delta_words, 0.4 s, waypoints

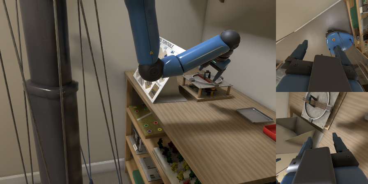R 341 330 1033, -6 79 60, 73 45 -52, 70. L -478 393 1318, 0 100 0, 92 0 -40, 94. Base. Camera 1367, 1 39 92, 100 -4 0

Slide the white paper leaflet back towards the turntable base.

R right 42 down 9 away 3 tipnear 15 cw 8 tipleft 1 open 1 L right 0 B500500500
